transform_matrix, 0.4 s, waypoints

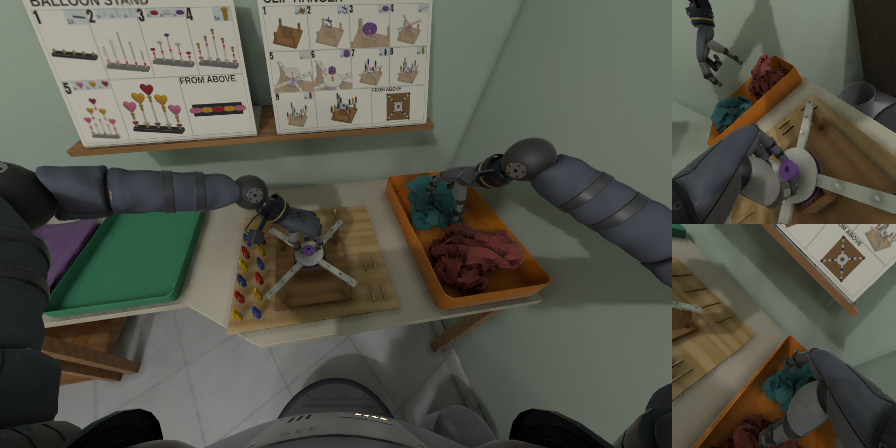R 563 -287 221, 0 1 -100, 95 32 0, 92, tips 15 -7 124, 24 101 125, 6 100 125, -10 40 66, -21 40 60. L 480 73 131, -1 0 -100, -8 100 0, 13, tips 17 -27 124, 15 -65 126, 7 -45 62, -10 -43 56, -22 -42 51. Base. Head 0 49. Camera 127 -1 636, 66 0 -75, 0 -100 0
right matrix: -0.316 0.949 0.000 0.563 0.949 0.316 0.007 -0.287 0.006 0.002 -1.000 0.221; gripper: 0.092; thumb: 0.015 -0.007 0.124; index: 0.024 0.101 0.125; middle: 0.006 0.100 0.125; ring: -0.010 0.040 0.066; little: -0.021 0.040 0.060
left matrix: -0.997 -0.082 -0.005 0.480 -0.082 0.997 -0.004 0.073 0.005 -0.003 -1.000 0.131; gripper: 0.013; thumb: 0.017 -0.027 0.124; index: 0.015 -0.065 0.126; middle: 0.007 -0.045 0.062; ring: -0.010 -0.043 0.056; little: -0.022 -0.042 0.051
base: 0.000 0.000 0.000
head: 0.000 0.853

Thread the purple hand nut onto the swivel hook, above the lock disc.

right matrix: -0.308 0.951 -0.002 0.564 0.951 0.308 -0.003 -0.286 -0.002 -0.003 -1.000 0.220; gripper: 0.093; thumb: 0.014 -0.007 0.124; little: -0.022 0.040 0.059
left matrix: -0.780 0.626 -0.005 0.480 0.626 0.780 0.004 0.075 0.007 0.000 -1.000 0.129; gripper: 0.000; thumb: 0.016 -0.040 0.121; index: 0.017 -0.050 0.121; ring: -0.010 -0.044 0.055; little: -0.021 -0.041 0.051
